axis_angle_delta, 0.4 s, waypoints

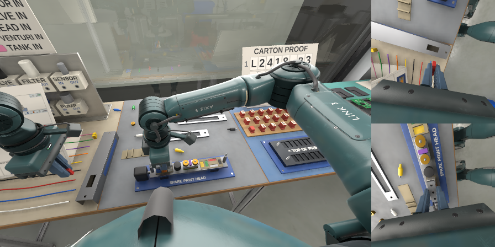R 358 25 885, 0 0 -100, -100 -2 0, 17. L 345 289 932, 0 1 -100, -100 0 0, 7. Base. Head -8 45. Camera 110 -11 1305, 70 -10 -71, -14 -99 0

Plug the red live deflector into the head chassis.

right position: 0.1 0.1 -0.2; rotation: -0.01 0.01 1.00 0.5; gripper: 0.0
left position: 0.0 0.0 0.0; gripper: 0.0
base: 0.0 0.0 0.0
